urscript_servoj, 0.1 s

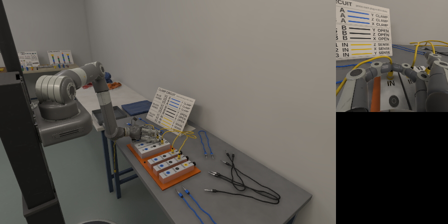R joints -52 85 -15 112 86 -93 136, 603 116 954, 96 -23 -13, -23 -97 6, 0, tips 0 -12 159, 30 94 177, 0 7 162, -30 94 177. Torso joints 984. Base. Camera -30 -865 1619, 56 72 -41, 80 -60 3
servoj([-0.9056, 1.4818, -0.2547, 1.9512, 1.5006, -1.6205, 2.3711])
rq_move(255)
set_thumb([0.000, -0.012, 0.159])
set_index([0.030, 0.094, 0.177])
set_middle([0.000, 0.007, 0.162])
set_ring([-0.030, 0.094, 0.177])
set_torso([0.984])
set_base([0.000, 0.000, 0.0000])

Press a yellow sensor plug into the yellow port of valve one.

servoj([-0.9048, 1.4807, -0.2526, 1.9527, 1.4985, -1.6173, 2.3691])
set_thumb([0.000, 0.005, 0.146])
set_index([0.030, 0.093, 0.177])
set_middle([0.000, -0.020, 0.141])
set_base([0.000, 0.000, 0.0003])
